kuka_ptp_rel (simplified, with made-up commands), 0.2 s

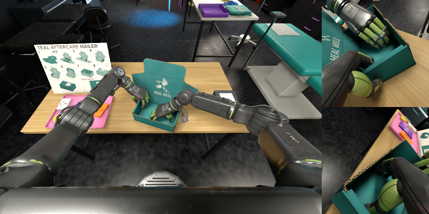R joints 57 28 -82 85 87 -51 -47, 434 -9 816, 1 1 -100, -6 100 1, 80, tips 14 0 124, 21 94 125, 4 96 125, -12 95 122, -28 96 107. L joints 53 16 -42 48 79 -89 -91, 537 123 840, 1 -1 -100, 30 95 -1, 3, tips 18 -42 121, 28 -60 125, 5 -61 124, -12 -62 121, -27 -63 109. Torso joints 472. Base. Head 0 54. Camera 96 0 1430, 58 0 -81, 0 -100 0

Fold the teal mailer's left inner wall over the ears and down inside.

R: PTP_REL {A1 -0.01, A2 -0.02, A3 0.01, A4 -0.06, A5 0.05, A6 -0.01, A7 -0.07}
R: GRIP(79.0)
L: PTP_REL {A1 -0.02, A2 0.08, A3 0.02, A4 0.11, A5 0.02, A6 -0.06, A7 0.04}
L: GRIP(0.0)
L: SET_index({index_x -0.6, index_y 0.9, index_z 0.2})
